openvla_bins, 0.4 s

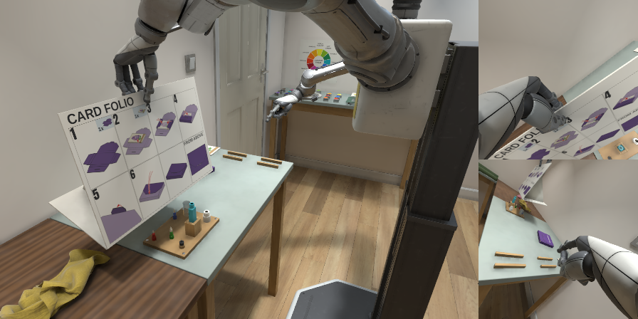R 182 -178 1477, -32 91 26, -85 -15 -50, 0, tips 27 86 102, 31 118 131, 5 43 70, -11 41 63. L -230 -150 738, 2 92 39, 89 16 -43, 0, tips 17 -42 134, 25 -56 135, 7 -56 135, -11 -60 130. Base. Camera 1398, 1 -91 -41

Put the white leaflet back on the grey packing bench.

128 128 128 128 128 128 0 128 128 128 128 128 128 128 128 128 128 128 128 164 100 188 128 128 128 0 128 128 128 128 128 128 128 128 128 128 128 128 128 128 128
